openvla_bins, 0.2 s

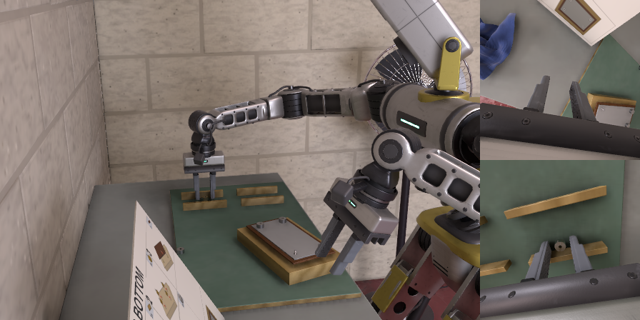R -99 98 1515, 1 95 31, -99 6 -15, 31. L 147 159 866, -41 84 35, -44 -52 73, 33. Base. Camera 585, -2 -95 -31

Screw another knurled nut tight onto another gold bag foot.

128 130 129 128 128 128 72 128 128 128 128 128 128 77 128 128 128
